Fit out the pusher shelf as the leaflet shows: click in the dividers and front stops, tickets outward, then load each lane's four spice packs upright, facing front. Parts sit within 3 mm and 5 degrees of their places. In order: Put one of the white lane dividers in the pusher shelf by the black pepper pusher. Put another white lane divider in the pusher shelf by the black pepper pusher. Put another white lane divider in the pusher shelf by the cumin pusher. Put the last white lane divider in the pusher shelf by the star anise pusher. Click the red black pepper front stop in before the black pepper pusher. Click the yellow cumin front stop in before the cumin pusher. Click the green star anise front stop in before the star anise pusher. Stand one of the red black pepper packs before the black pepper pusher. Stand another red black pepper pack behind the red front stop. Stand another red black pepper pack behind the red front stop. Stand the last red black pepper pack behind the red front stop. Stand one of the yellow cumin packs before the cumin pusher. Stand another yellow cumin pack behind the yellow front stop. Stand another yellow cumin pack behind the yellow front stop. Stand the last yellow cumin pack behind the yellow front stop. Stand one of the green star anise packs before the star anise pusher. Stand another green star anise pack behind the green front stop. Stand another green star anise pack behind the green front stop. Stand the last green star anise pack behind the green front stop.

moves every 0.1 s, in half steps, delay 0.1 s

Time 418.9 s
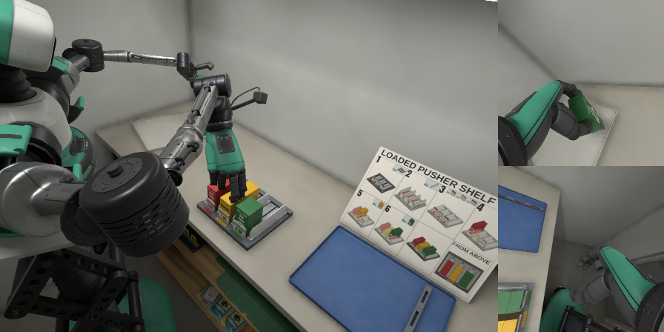C536 R497606379499599516534516407051t515514624i524580626m506580625r490540566l478539560e471558313 L456635565518598504486507401050t515485624i523420625m506420625r490458556l478458551e362581516

L545498409499538498500
L543498408500538500500
L542498409498538501500
L541498407497536500500
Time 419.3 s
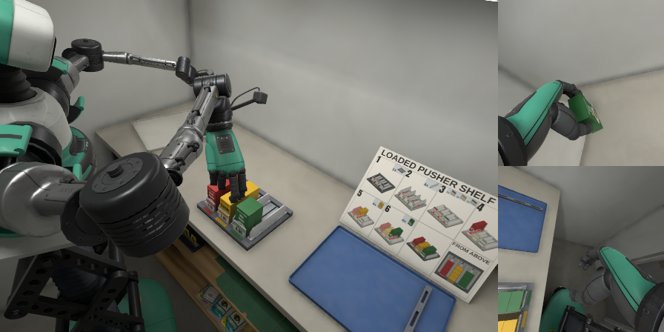C536 R497606379499599516534516407051t515514624i524580626m506580625r490540566l478539560e471558313 L466634546518598499459507409050t515485624i523420625m506420625r490458556l478458551e362581516

L539498406497536500500
L537498405500538500500e520492500
L535498404500538500500
L534496402497538500500
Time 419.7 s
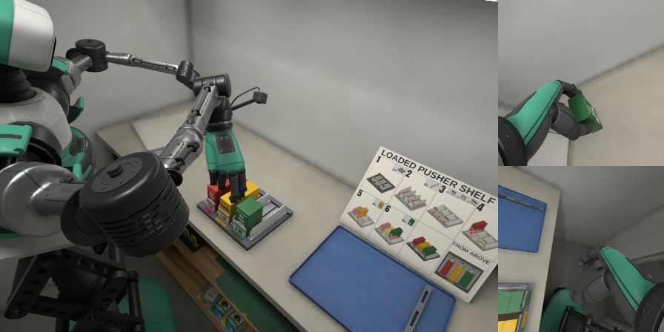C536 R497606379499599516534516407051t515514624i524580626m506580625r490540566l478539560e471558313 L475634525516598494435506424050t515485624i523420625m506420625r490458556l478458551e366580516

L533498403497538500500
L531498404500538500500
L529498401500538500500t503458486m500522494r500499500e535490496
L529498401497538500500
